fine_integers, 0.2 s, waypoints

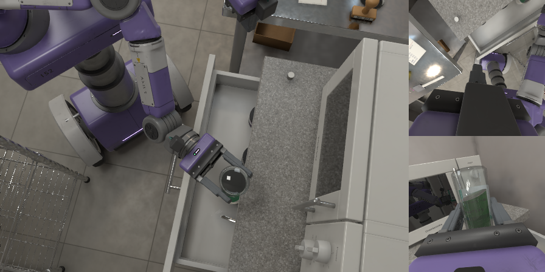R 628 100 256, 95 26 16, 27 -96 -10, 60. L 377 295 372, 0 0 -100, 0 -100 0, 0. Camera 675 -11 1040, -22 14 -97, 56 83 0
62782,10029,25572,-18641,-1539,-21732,5979,37682,29466,37157,-31415,-3,21,0

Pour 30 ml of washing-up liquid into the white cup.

62590,10586,23594,-18706,-2281,-22148,5004,37744,29514,37119,-31416,1,1,0
